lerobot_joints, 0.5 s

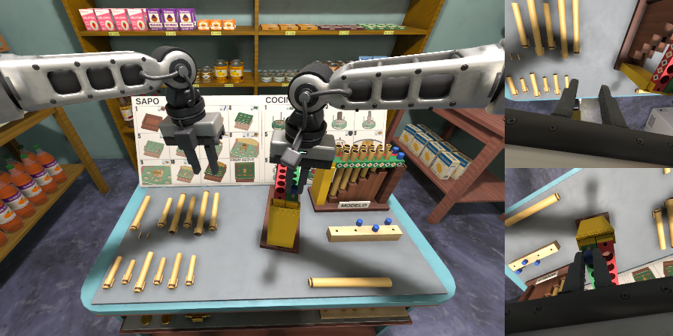R joints 107 26 -109 94 -76 77 -105, 459 -90 232, 1 0 -100, 18 98 1, 13. L joints 101 29 -100 83 -75 82 -137, 500 104 250, -2 -12 -99, -17 -98 12, 32. Torso joints 478. Base. Head 0 39. Camera 126 0 552, 78 0 -63, 0 -100 0
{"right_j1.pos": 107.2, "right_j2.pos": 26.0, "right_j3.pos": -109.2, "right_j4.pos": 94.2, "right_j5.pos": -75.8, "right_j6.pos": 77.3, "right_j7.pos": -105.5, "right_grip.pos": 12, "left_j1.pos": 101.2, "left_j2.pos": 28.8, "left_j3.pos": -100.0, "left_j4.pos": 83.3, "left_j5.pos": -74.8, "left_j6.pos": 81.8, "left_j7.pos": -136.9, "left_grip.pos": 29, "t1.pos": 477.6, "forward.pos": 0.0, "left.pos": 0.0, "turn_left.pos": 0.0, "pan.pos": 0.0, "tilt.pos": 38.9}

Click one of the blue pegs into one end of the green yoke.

{"right_j1.pos": 104.3, "right_j2.pos": 25.6, "right_j3.pos": -110.5, "right_j4.pos": 93.9, "right_j5.pos": -78.3, "right_j6.pos": 74.8, "right_j7.pos": -105.0, "right_grip.pos": 0, "left_j1.pos": 101.1, "left_j2.pos": 28.6, "left_j3.pos": -100.0, "left_j4.pos": 83.0, "left_j5.pos": -74.8, "left_j6.pos": 81.8, "left_j7.pos": -137.1, "left_grip.pos": 29, "t1.pos": 477.5, "forward.pos": 0.0, "left.pos": 0.0, "turn_left.pos": 0.0, "pan.pos": 0.0, "tilt.pos": 38.9}
